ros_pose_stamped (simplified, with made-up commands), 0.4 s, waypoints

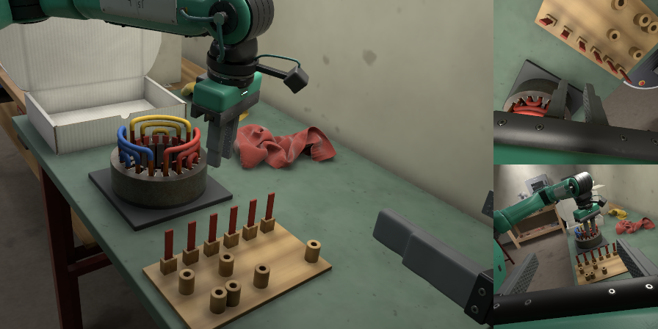R 467 -246 316, 16 99 -7, 98 -16 -12, 110. L 567 138 161, -1 7 -100, -93 -37 -1, 23. Camera 170 -353 496, 59 64 -48, 76 -64 9
right_pose: {position: {x: 0.4668, y: -0.2465, z: 0.3163}, orientation: {x: -0.583, y: -0.441, z: -0.492, w: 0.472}}
right_gripper: {position: 0.1100}
left_pose: {position: {x: 0.5668, y: 0.1381, z: 0.1611}, orientation: {x: -0.827, y: 0.561, z: 0.026, w: 0.024}}
left_gripper: {position: 0.0227}

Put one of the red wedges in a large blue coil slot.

right_pose: {position: {x: 0.4669, y: -0.2468, z: 0.3162}, orientation: {x: -0.583, y: -0.442, z: -0.492, w: 0.472}}
left_pose: {position: {x: 0.5759, y: 0.1081, z: 0.1442}, orientation: {x: -0.711, y: 0.702, z: 0.032, w: 0.028}}
